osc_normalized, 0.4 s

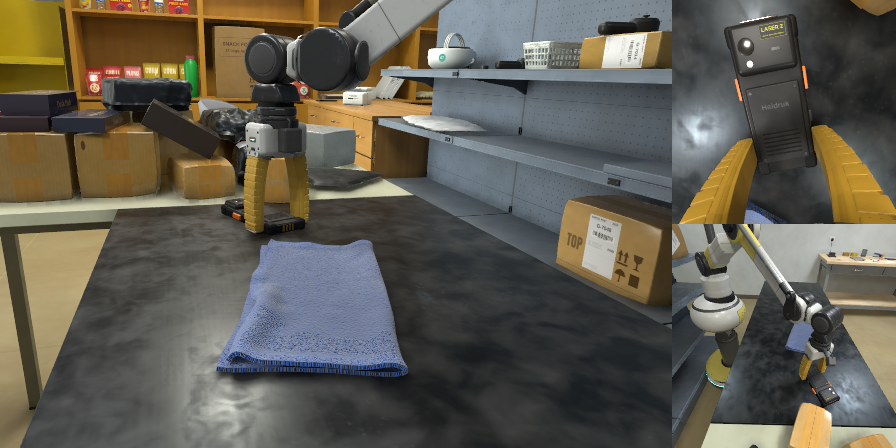R 556 -479 6, 0 1 -100, -92 -40 0, 67. Camera 702 319 248, -28 -92 -28, -96 29 2

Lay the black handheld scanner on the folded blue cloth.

[0.006, 0.126, 0.303, -0.001, -0.009, -0.041, -0.03]
